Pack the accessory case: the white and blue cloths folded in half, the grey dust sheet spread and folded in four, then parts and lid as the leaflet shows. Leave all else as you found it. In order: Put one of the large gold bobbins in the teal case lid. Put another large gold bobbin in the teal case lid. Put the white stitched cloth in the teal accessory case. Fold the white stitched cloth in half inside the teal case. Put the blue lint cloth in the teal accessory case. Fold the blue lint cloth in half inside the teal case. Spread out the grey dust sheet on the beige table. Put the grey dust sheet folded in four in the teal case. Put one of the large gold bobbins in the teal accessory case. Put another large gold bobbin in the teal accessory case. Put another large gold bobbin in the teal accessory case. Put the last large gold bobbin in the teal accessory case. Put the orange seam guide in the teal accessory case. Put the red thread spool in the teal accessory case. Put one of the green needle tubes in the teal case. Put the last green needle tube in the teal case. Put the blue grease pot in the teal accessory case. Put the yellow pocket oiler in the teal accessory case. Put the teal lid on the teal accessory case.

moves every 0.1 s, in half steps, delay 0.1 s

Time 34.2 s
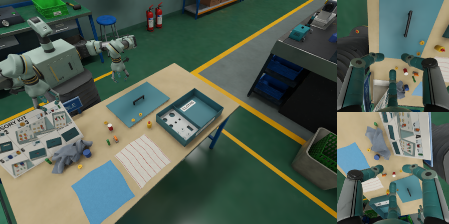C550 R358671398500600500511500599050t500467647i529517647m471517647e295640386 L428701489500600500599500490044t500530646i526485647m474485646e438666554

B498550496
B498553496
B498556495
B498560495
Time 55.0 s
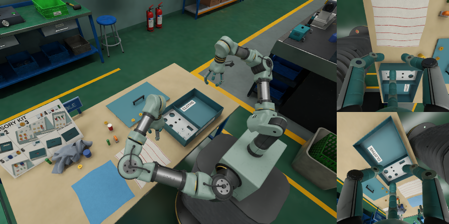C550 R576671454500600500473500404050t500467647i529517647m471517647e640640455 L492701376500600500404500526044t500530646i526485647m474485646e472666313

B510573499
B510571499
B509568500
B509563499
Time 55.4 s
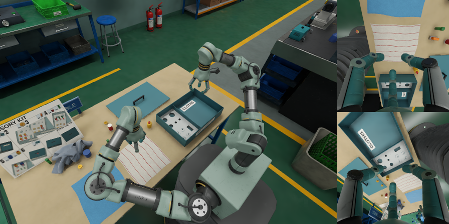C550 R551671436500600500472500404050t500467647i529517647m471517647e616640438 L467701358500600500404500527044t500530646i526485647m474485646e448666295

B508558499
B507551499
B506544500
B505535500
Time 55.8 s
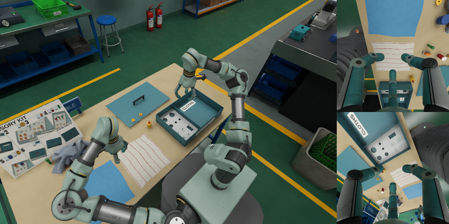C550 R532671422500600500472500404050t500467647i529517647m471517647e597640423 L448701343500600500404500527044t500530646i526485647m474485646e428666281

B504526500
B502516500
B501507500
hold
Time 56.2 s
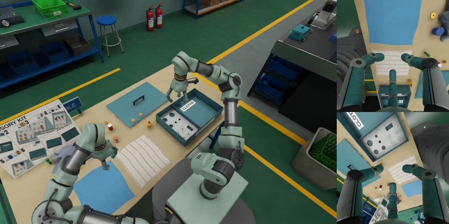C550 R522671415500600500472500404050t500467647i529517647m471517647e588640416 L438701337500600500404500527044t500530646i526485647m474485646e419666275

hold
hold
hold
hold
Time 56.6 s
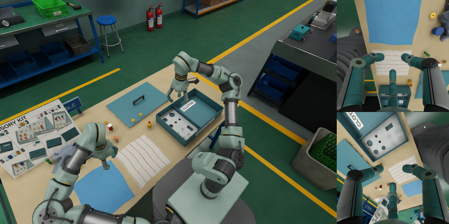C550 R523671415499600500472500404050t500467647i529517647m471517647e588640416 L439701337499600500404500527044t500530646i526485647m474485646e418666274

R500500496t500505500i496498500m504498500 L501500497i498501500m501501500
R500504496500498500500 L504502500t500496499i494504498m506504498
R495518492500496500500i496498500m504498500 L509510504t500499500i499501500m501501500
R488534484500490500500t500503499i496498499m504498499 L514522510t500496500i496503499m504503499
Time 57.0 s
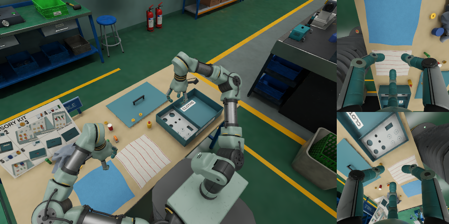C550 R522671415500600500472500404044t500471647i526515647m474515647e587641416 L439701337500600500404500527041t500529646i524486646m476486646e418666274

R476558473500486500500t500510497i488493496m512493496 L520540516t500499501i500500501m499499501
R467578467500480500500t500503499i497498499m503498499 L525552520t500499500i497501500m502501500
R461592461500478500500t500497501i502501501m498501501 L529562524i501499501m499499501
R460596459500476500500 L531564526
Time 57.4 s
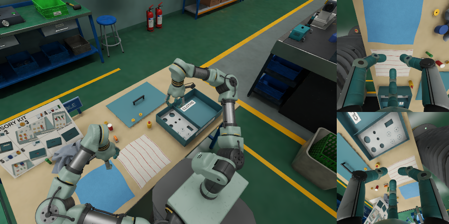C550 R519680412500600500479500402026t500478645i518511644m482511644e584646419 L441707339500600500404500527036t500527646i522487646m478487646e418671277

R459598458500474500500t500497501 L531566526
R459598458499474503500 L532566525
R459600458499474503500 L532568525
R458600456498476501500 L532568525
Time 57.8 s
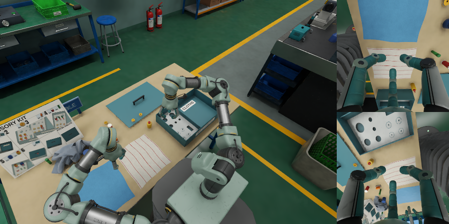C550 R512697405500600500494500400037t500473646i523513646m477513646e577656423 L446719344499600500404500527037t500527646i523487647m477487647e418679283

R456600457500476500500 L531566526
R457598459500476500500 L528564522
R457598459501474502500 L523560518
R460598459501476502500 L519556514
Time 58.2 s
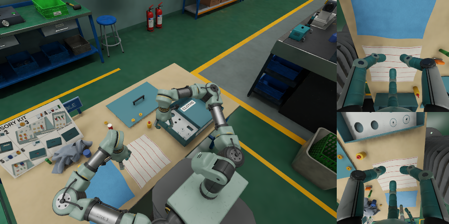C550 R504714399500600500508500400037t500473646i523513646m477513646e568667424 L451730348500600500404500527037t500527646i523487647m477487647e419687288

R464596462500478500500 L515552512
R467592464500482500500 L513550509
R473584472498486501500 L509548506
R479578478 L509546506
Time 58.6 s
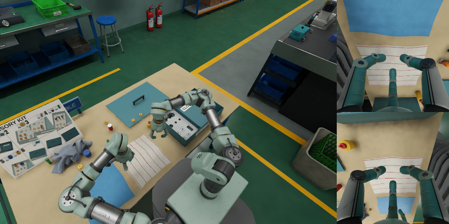C550 R497730392500600500521500402037t500473646i523513646m477513646e560677424 L454740350500600500404500527037t500527646i523487647m477487647e421694291

R485574484 L509546506e508544505
R489570486501498502500 L510546505
R491568487 L510546505
R491564487 L509544506
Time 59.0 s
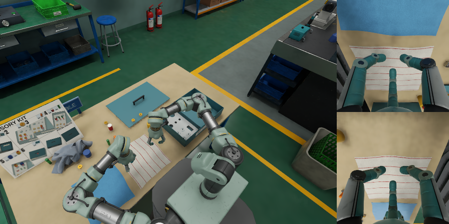C550 R494744390500600500525500403037t500473646i523513646m477513646e556686423 L455748352500600500404500527037t500527646i523487647m477487647e422700291

R492556488 L508538505
R495544492 L505528504
R497528495 L506516501
L503508501
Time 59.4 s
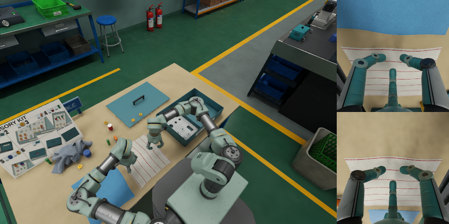C550 R492754388500600500525500403037t500473646i523513646m477513646e554692422 L456755353500600500404500527037t500527646i523487647m477487647e423705292

hold
hold
hold
hold
hold
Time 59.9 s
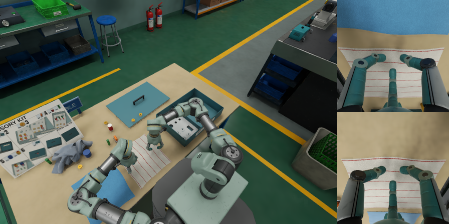C550 R492756388499600500525500403037t500473646i523513646m477513646e553694422 L457756353500600500404500527037t500527646i523487647m477487647e423706292

R502498499
R503498501
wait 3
R502500499 L503500498
R503504498 L503504498
R503514498 L504514500
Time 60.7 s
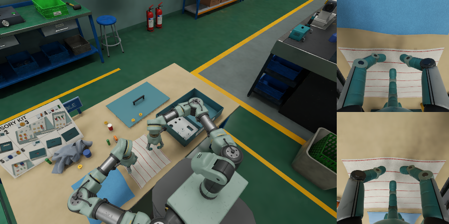C550 R492756388499600500525500403037t500473646i523513646m477513646e554694422 L457756353500600500404500527037t500527646i523487647m477487647e423706292

R506522498 L506522501
R506528498 L507526500
R506528498 L506524498
R505522497 L504518500
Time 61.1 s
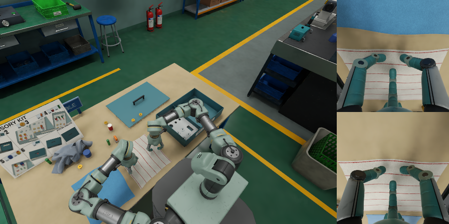C550 R492759388499600500525500403037t500473646i523513646m477513646e554696422 L457760353500600500404500527037t500527646i523487647m477487647e424708292

R503514498 L502514499
R502508499 L502508499
hold
Lm499500500
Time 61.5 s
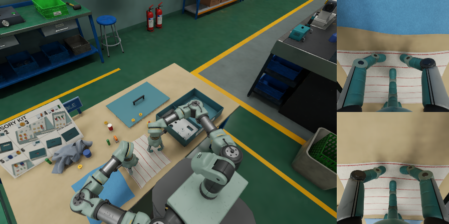C550 R493763388499600500525500403037t500473646i523513646m477513646e554698422 L458763353500600500404500527037t500527646i523487647m477487647e424710292

hold
Ri501500501 Li501499500m499499500
R502502499
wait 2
R501502497t500503499i496498499m504498499 L503502501t500497499i496502499m504502499
R500502496t500512496i486492494m514492494 L504500502t500488495i485509493m516509493
